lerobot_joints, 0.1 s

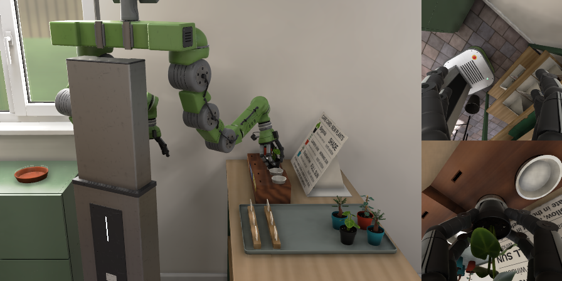R joints 11 21 12 78 104 142 121, 532 -371 108, -8 -31 -95, 97 -25 0, 36, tips 19 -26 146, 18 26 146, -18 27 146, -18 -27 146. L joints -10 -47 65 93 122 145 -77, 340 150 117, 0 0 -100, 87 -49 0, 126, tips 18 74 147, 18 -74 147, -18 -74 147, -18 74 147. Torso joints 768. Base. Camera -1218 -906 797, 86 41 -31, 43 -90 -1
{"right_j1.pos": 11.3, "right_j2.pos": 20.7, "right_j3.pos": 11.8, "right_j4.pos": 77.7, "right_j5.pos": 104.4, "right_j6.pos": 142.0, "right_j7.pos": 121.0, "right_grip.pos": 28, "right_thumb_x.pos": 18.6, "right_thumb_y.pos": -25.5, "right_thumb_z.pos": 146.4, "right_index_x.pos": 18.4, "right_index_y.pos": 26.3, "right_index_z.pos": 145.7, "right_middle_x.pos": -18.4, "right_middle_y.pos": 27.1, "right_middle_z.pos": 146.3, "right_ring_x.pos": -18.4, "right_ring_y.pos": -27.0, "right_ring_z.pos": 146.0, "left_j1.pos": -10.3, "left_j2.pos": -46.7, "left_j3.pos": 65.0, "left_j4.pos": 93.1, "left_j5.pos": 122.4, "left_j6.pos": 144.9, "left_j7.pos": -76.6, "left_grip.pos": 100, "left_thumb_x.pos": 18.4, "left_thumb_y.pos": 74.0, "left_thumb_z.pos": 146.6, "left_index_x.pos": 18.4, "left_index_y.pos": -74.0, "left_index_z.pos": 146.6, "left_middle_x.pos": -18.4, "left_middle_y.pos": -74.1, "left_middle_z.pos": 146.5, "left_ring_x.pos": -18.4, "left_ring_y.pos": 74.1, "left_ring_z.pos": 146.5, "t1.pos": 768.4, "forward.pos": 0.0, "left.pos": 0.0, "turn_left.pos": 0.0}

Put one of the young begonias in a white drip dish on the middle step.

{"right_j1.pos": 11.3, "right_j2.pos": 20.8, "right_j3.pos": 11.6, "right_j4.pos": 77.6, "right_j5.pos": 104.7, "right_j6.pos": 141.6, "right_j7.pos": 121.4, "right_grip.pos": 27, "right_thumb_x.pos": 18.6, "right_thumb_y.pos": -25.5, "right_thumb_z.pos": 146.3, "right_index_x.pos": 18.4, "right_index_y.pos": 26.9, "right_index_z.pos": 146.2, "right_middle_x.pos": -18.4, "right_middle_y.pos": 27.7, "right_middle_z.pos": 146.8, "right_ring_x.pos": -18.4, "right_ring_y.pos": -27.0, "right_ring_z.pos": 146.0, "left_j1.pos": -10.3, "left_j2.pos": -46.6, "left_j3.pos": 65.0, "left_j4.pos": 93.1, "left_j5.pos": 122.3, "left_j6.pos": 144.9, "left_j7.pos": -76.7, "left_grip.pos": 100, "left_thumb_x.pos": 18.4, "left_thumb_y.pos": 74.0, "left_thumb_z.pos": 146.6, "left_index_x.pos": 18.4, "left_index_y.pos": -74.1, "left_index_z.pos": 146.5, "left_middle_x.pos": -18.4, "left_middle_y.pos": -74.1, "left_middle_z.pos": 146.5, "left_ring_x.pos": -18.4, "left_ring_y.pos": 74.1, "left_ring_z.pos": 146.5, "t1.pos": 768.3, "forward.pos": -0.2, "left.pos": 0.0, "turn_left.pos": 0.0}
